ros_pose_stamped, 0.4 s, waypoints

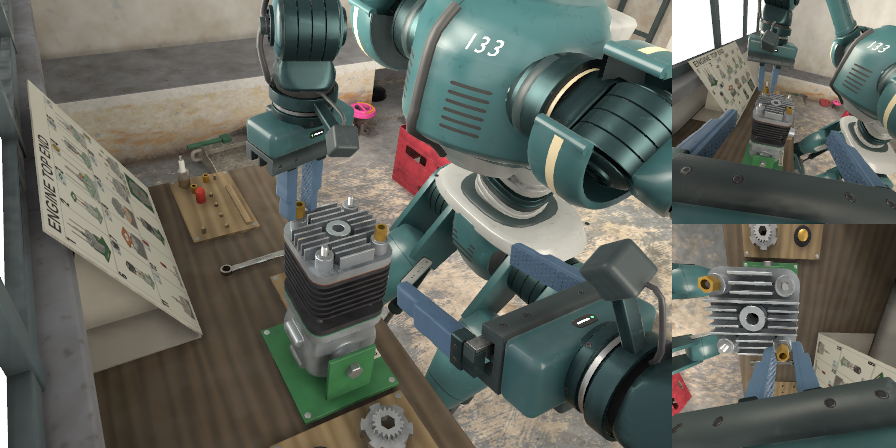R 362 70 1001, 1 -2 -100, 97 26 0, 21. L 311 304 1073, 1 -97 -26, -100 -1 0, 110. Base. Camera 563 511 1366, -39 -67 -63, -89 45 6
right_pose: {position: {x: 0.3622, y: 0.0702, z: 1.0005}, orientation: {x: 0.609, y: 0.793, z: -0.005, w: 0.010}}
right_gripper: {position: 0.0211}
left_pose: {position: {x: 0.3109, y: 0.3044, z: 1.0725}, orientation: {x: 0.562, y: -0.560, z: 0.432, w: 0.428}}
left_gripper: {position: 0.1095}
base: {forward: 0.0000, left: 0.0000, turn_left: 0.000}

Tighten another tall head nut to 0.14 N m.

right_pose: {position: {x: 0.3621, y: 0.0698, z: 0.9997}, orientation: {x: 0.351, y: 0.936, z: -0.010, w: 0.011}}
left_pose: {position: {x: 0.3110, y: 0.3044, z: 1.0723}, orientation: {x: 0.562, y: -0.561, z: 0.432, w: 0.428}}
base: {forward: -0.0001, left: 0.0000, turn_left: 0.000}
